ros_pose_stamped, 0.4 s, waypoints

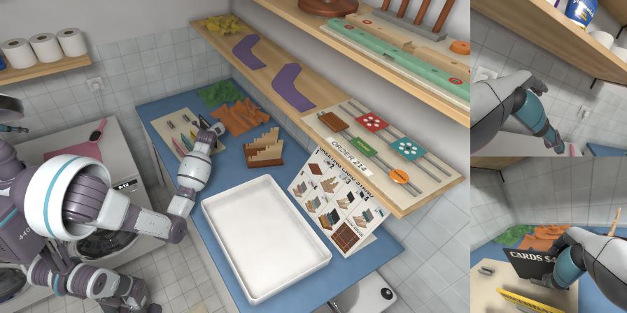R 801 -350 105, 49 45 -74, 74 -66 8, 32, tips 17 33 153, 29 86 155, 6 86 154. L 501 545 291, 83 -42 -37, -54 -75 -37, 119, tips 21 14 152, 30 -130 154, 6 -130 154. Base. Camera -379 -734 1201, 67 14 -72, 20 -98 0
right_pose: {position: {x: 0.8008, y: -0.3503, z: 0.1051}, orientation: {x: -0.846, y: -0.395, z: -0.341, w: 0.110}}
right_gripper: {position: 0.0323}
right_thumb: {thumb_x: 0.0166, thumb_y: 0.0331, thumb_z: 0.1530}
right_index: {index_x: 0.0294, index_y: 0.0858, index_z: 0.1548}
right_middle: {middle_x: 0.0057, middle_y: 0.0858, middle_z: 0.1540}
left_pose: {position: {x: 0.5013, y: 0.5449, z: 0.2915}, orientation: {x: 0.750, y: -0.351, z: 0.560, w: 0.015}}
left_gripper: {position: 0.1190}
left_thumb: {thumb_x: 0.0214, thumb_y: 0.0135, thumb_z: 0.1519}
left_index: {index_x: 0.0299, index_y: -0.1296, index_z: 0.1536}
left_middle: {middle_x: 0.0058, middle_y: -0.1301, middle_z: 0.1545}
base: {forward: 0.0000, left: 0.0000, turn_left: 0.000}

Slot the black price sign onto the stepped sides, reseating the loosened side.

right_pose: {position: {x: 0.8007, y: -0.3505, z: 0.1044}, orientation: {x: -0.846, y: -0.395, z: -0.341, w: 0.110}}
right_gripper: {position: 0.0021}
right_thumb: {thumb_x: 0.0198, thumb_y: 0.0541, thumb_z: 0.1505}
right_index: {index_x: 0.0304, index_y: 0.0740, index_z: 0.1544}
right_middle: {middle_x: 0.0057, middle_y: 0.0745, middle_z: 0.1547}
left_pose: {position: {x: 0.5012, y: 0.5450, z: 0.2910}, orientation: {x: 0.750, y: -0.351, z: 0.560, w: 0.015}}
left_thumb: {thumb_x: 0.0213, thumb_y: 0.0135, thumb_z: 0.1519}
left_index: {index_x: 0.0299, index_y: -0.1295, index_z: 0.1536}
base: {forward: 0.0000, left: -0.0001, turn_left: 0.000}
